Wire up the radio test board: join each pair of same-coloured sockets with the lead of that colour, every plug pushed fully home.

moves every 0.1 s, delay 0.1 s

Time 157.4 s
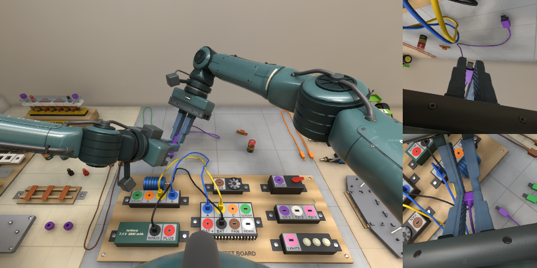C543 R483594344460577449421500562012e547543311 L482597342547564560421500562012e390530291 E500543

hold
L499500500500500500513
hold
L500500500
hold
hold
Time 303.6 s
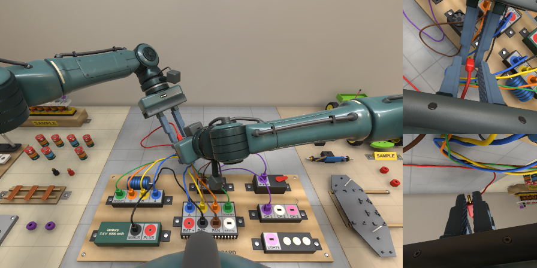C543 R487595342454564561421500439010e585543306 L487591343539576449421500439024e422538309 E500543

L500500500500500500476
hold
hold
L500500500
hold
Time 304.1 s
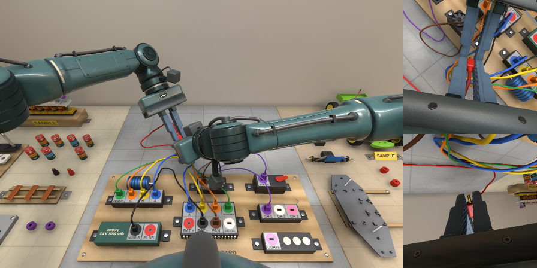C543 R487595342454564561421500439010e585543306 L487591343539576449421500439010e422538309 E500543

hold
R500500500500499500513
hold
hold
hold
hold
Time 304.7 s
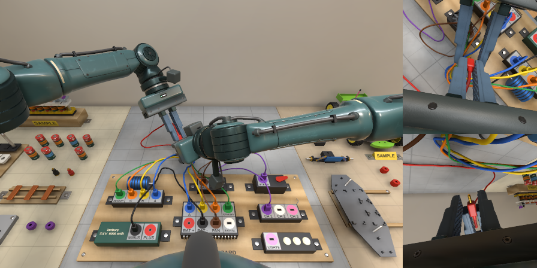C543 R487595342453564560421500439023e585543306 L487591343539576449421500439010e422538309 E500543

hold
R508497495499498498500
R517495493497495495500
R519497500496491491500
R516501509494488488500 L499500501
R514502515494487487500 L491497506503502501500
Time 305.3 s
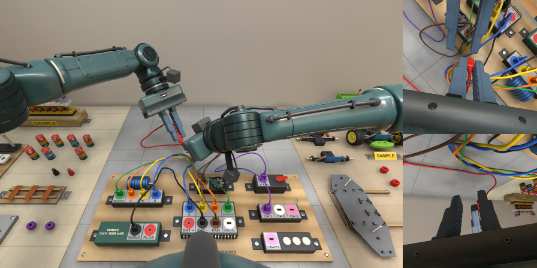C543 R493594341454572553428505431023e589537304 L487591343539576449421500439010e422538309 E500543

R513502516494487488496 L483494510505505502500
R513502517494488488500 L480496508508508503500
R513502518494488487500 L480500504511510504500
R512503517494487487500 L481502500512511504500
R512503516493486488500 L483502499512511504500
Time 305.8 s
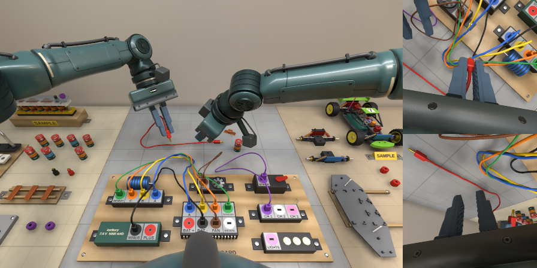C543 R500594351462586534448510415019e587525304 L477590346529585456413504450010e420535308 E500543

R513502516493487488500 L486503498512512505500
R513502517494487488500 L489503498512512505500e489487494
R513503517494487487500 L494503498512511504500e491488495
R513503517494487487500 L498503498512511504500e494489496
R513505517494487488500 L503503497512512504500
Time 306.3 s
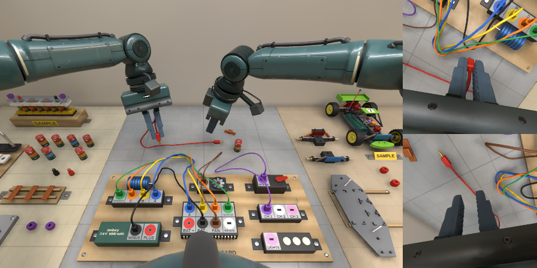C543 R507596360478596514473508404019e579527307 L472592345514595473404506472010e413529305 E500543

R513510516495487488500 L507502497512511504500
R512518514495487488500 L513502498512511504500
R511524512495488489500 L517503498511511504500
R507526508497492492500 L518502498510510504500
R504522504499495495500 L517501498509508503500
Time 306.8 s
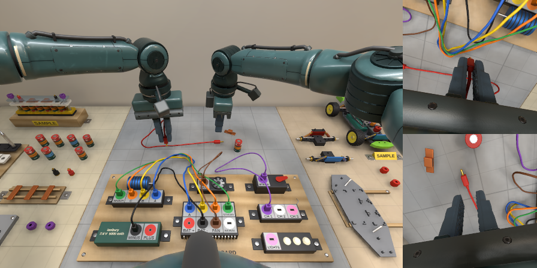C543 R514605368497600501497500400019e563534311 L478593344502600493400502494010e414524305 E500543

R502512501 L510501498506505501500
R500504500500500499500
L500500500
hold
hold
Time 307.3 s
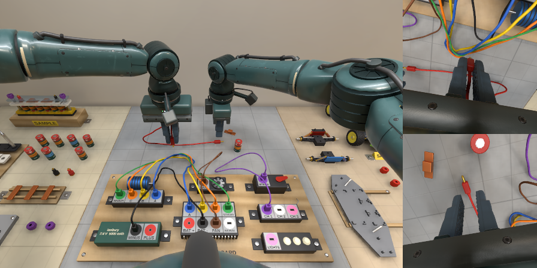C543 R514610368500600500500500400019e559538311 L481594343501600500400501501010e417523306 E500543

hold
hold
R504509502500497500500
R507519504500494500500e498508500
R506523504500494500500
R504521503500495500500
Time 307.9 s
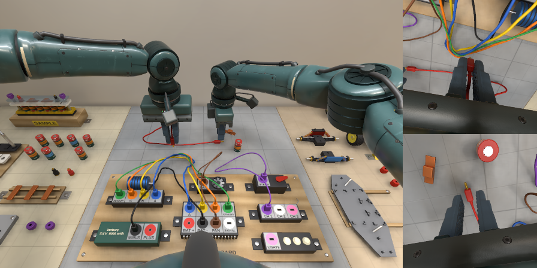C543 R516615369500600500505500400019e559540311 L481594343501600500400501501010e417523306 E500543

R503517502
R501512501
R500507500
R500503500
hold
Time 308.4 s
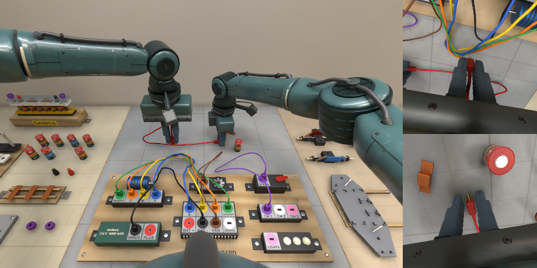C543 R517622370500600500509500400019e557545311 L481594343501600500400501501010e417523306 E500543

hold
R500500500500500500481
hold
hold
hold
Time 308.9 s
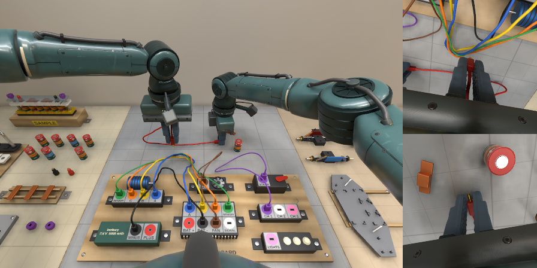C543 R517622370500600500509500400010e557545311 L481594343501600500400501501010e417523306 E500543

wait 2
R499485499500501501500 L498499487
R497470498501502503500 L495497472
R493465495503507506500 L492496461e480489489
R489470492504511510500 L491496454e481488488
R486479490505513512500 L491496452e481490487
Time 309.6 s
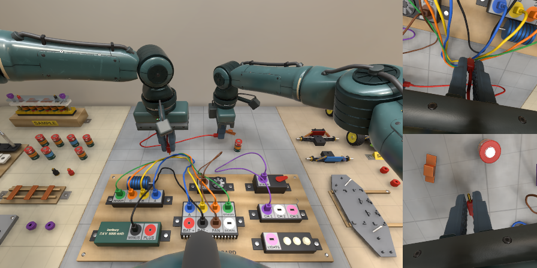C543 R516612369496600502503503400010e563539311 L479593333501600500400501501010e411521303 E500543

R485486489505513512500e525487495 L491497451
R484490488505513512500e521488495 L491497452
R484492489505513513500 L492497452
R484493488505513512500 L492499452
R484493488505514512500 L493504455
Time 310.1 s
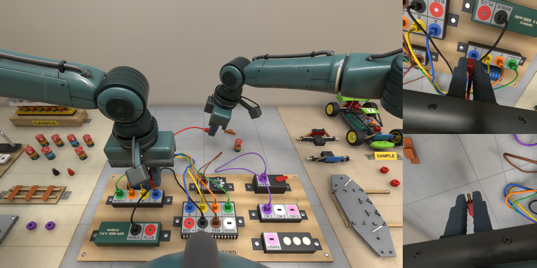C543 R507604363475596516477510403010e576532309 L474591306501600500400501500010e401516296 E500543

R484493488505514512500 L495517467
R484494489505514512500 L497528483
R485494490505513512500 L498526498
R485494489505513513500 L499519506e502508504
R485494488505514513500 L500510506
